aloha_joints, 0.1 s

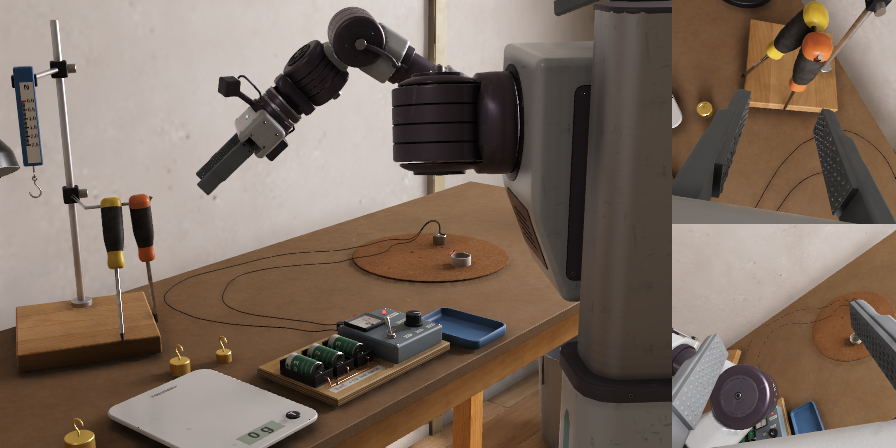R joints 109 50 -54 139 -69 -9 -13, 472 -63 456, 67 66 -34, 56 -75 -35, 104. L joints 78 -23 54 123 74 5 -92, 392 505 241, -8 74 -67, 99 12 2, 52. Torso joints 627. Camera -985 356 573, 96 -3 -28, -4 -100 -2
[1.359, -0.407, 0.950, 2.150, 1.285, 0.094, -1.607, 0.50, 1.899, 0.875, -0.940, 2.431, -1.200, -0.151, -0.230, 1.00, 0.627]

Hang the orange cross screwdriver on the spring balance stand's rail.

done
